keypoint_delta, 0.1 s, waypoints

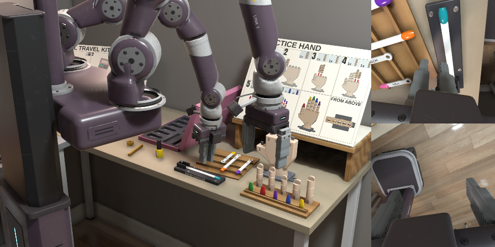R 182 482 1017, 0 100 0, 61 0 -80, 94. L 62 659 1368, -8 99 12, -86 -1 -51, 16. Base. Camera 1494, 0 37 93, 100 1 0

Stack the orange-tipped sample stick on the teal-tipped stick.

R500500501500500499500500499 L550500518515500525525500483 B500500500
